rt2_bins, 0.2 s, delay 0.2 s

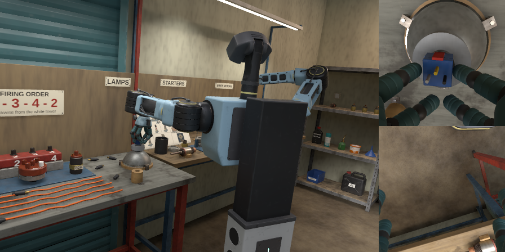R 393 -265 283, 0 0 -100, 0 100 0, 112, tips 19 -66 131, 19 66 131, -19 66 131, -19 -66 131. L 597 243 137, -3 9 -100, 35 -93 -9, 30, tips 18 18 129, 19 -28 131, -19 -10 127, -19 9 127. Base. Camera -813 641 507, 89 -42 -18, -41 -91 9

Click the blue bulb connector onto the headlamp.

0 128 128 128 128 128 128 0 128 128 128 128 128 128 128 128 128 128 128 128 128 128 150 128 128 128 106 129 124 128 128 132 128 128 126 128 128 129 128 128 128 128
